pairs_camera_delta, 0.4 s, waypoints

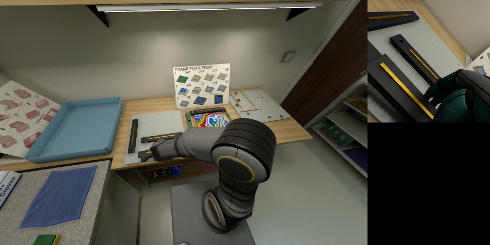R -115 153 664, 0 66 75, -16 -74 65, 32, tips 12 17 105, 18 61 105, 2 62 106. Base. Head -9 49. Camera 654, 0 -66 -75

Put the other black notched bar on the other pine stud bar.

position x=+46 y=-65 z=-53 grip=-15 thumb thumb_x=+0 thumb_y=+5 thumb_z=-1 index index_x=+0 index_y=-4 index_z=+0 middle middle_x=+1 middle_y=-2 middle_z=-1 | base forward=+0 left=+0 turn_left=+0.0 | head pan=+0.0 tilt=-0.1
